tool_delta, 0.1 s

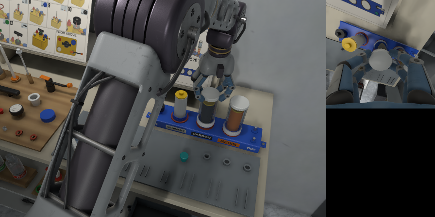R 153 578 627, 0 100 1, 100 0 6, 38, tips 19 -27 146, 18 27 146, -18 28 146, -18 -28 146. Camera 748, 1 72 70, 100 -2 0

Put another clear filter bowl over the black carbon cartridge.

R499502501500500557485t499517495i500475491m500474491r500526491
